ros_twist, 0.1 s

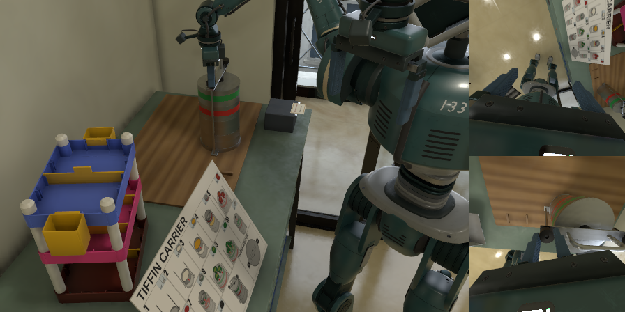R 126 -649 296, -1 -1 -100, -60 -80 2, 27. L 352 16 586, 0 0 -100, 0 -100 0, 110. Base. Camera 889 318 916, -53 -60 -60, -74 67 -1

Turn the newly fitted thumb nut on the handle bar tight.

right_twist: {linear: {x: 0.000, y: 0.000, z: 0.000}, angular: {x: 0.00, y: -0.02, z: 0.34}}
right_gripper: {position: 0.036}
left_twist: {linear: {x: 0.000, y: 0.000, z: 0.000}, angular: {x: 0.00, y: 0.00, z: 0.00}}
left_gripper: {position: 0.110}
cmd_vel: {linear: {x: 0.000, y: 0.000}, angular: {z: 0.00}}
